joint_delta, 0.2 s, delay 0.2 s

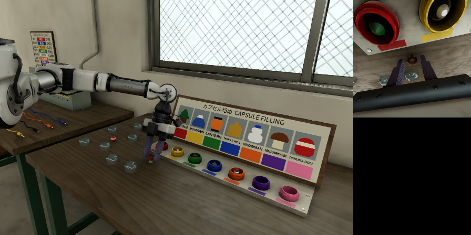R joints -49 88 99 103 -105 -95 -55, 651 -22 24, -39 -1 -92, 2 -100 0, 37. Torso joints 641. Base. Camera 137 -526 416, 75 58 -33, 62 -79 2

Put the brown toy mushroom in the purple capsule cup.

R500500500500500500500482 B500500500
